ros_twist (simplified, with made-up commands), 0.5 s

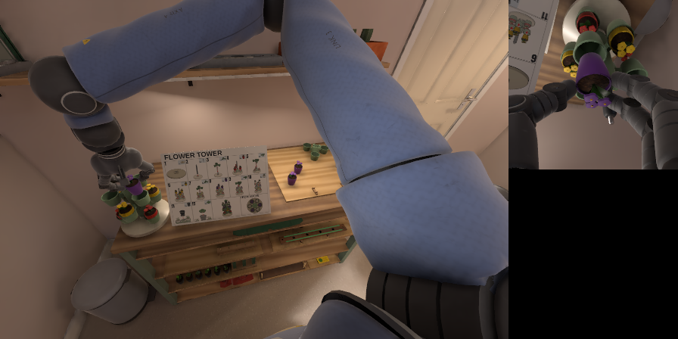R 696 153 249, 45 14 -88, -12 99 10, 37, tips 0 -31 177, 15 30 179, -15 27 177. Base. Head -25 39. Camera 134 -39 647, 70 -33 -63, -42 -91 0

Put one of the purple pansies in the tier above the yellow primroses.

twist: {linear: {x: 0.001, y: -0.001, z: -0.078}, angular: {x: 0.02, y: -0.04, z: 0.00}}
gripper: {position: 0.021}
thumb: {thumb_x: 0.000, thumb_y: 0.002, thumb_z: 0.000}
index: {index_x: 0.000, index_y: 0.000, index_z: -0.001}
middle: {middle_x: 0.000, middle_y: 0.000, middle_z: 0.000}
cmd_vel: {linear: {x: 0.000, y: 0.000}, angular: {z: 0.000}}
head: {pan: 0.00, tilt: 0.00}
